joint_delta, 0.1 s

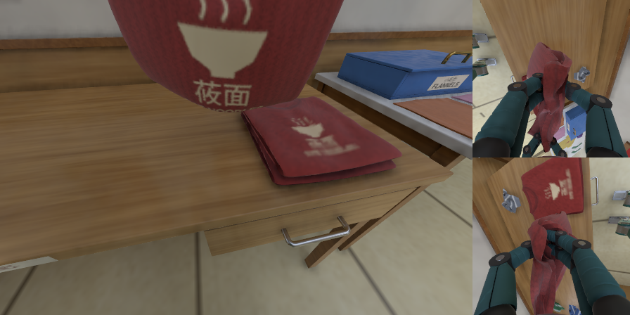R joints 119 60 -69 119 -80 93 86, 395 -92 1195, 42 0 -91, -91 -1 -42, 0, tips 0 -20 143, 12 -4 145, -12 -6 143. L joints 115 57 -59 113 -81 102 83, 401 89 1223, 42 0 -91, 91 -1 42, 3, tips 0 20 144, 12 -1 146, -12 0 145. Torso joints 487. Base. Head 0 42. Camera 192 0 1051, 74 0 -67, 0 -100 0

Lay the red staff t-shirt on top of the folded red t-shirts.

R500500500500500500499500t500521490i500485490m500487492 L500500500500500500500497t500476489i500519489m500518490 B508466513
